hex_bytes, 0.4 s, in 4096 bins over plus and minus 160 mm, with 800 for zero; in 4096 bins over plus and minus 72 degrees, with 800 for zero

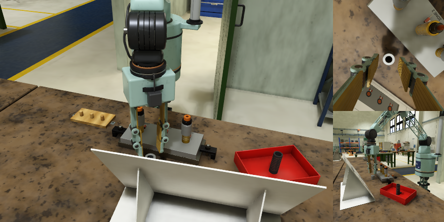R -41 538 650, 0 100 0, 94 0 33, 49. Camera 624, 1 54 84, 100 -1 0

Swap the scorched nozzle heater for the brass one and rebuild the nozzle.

805804999800800800B89
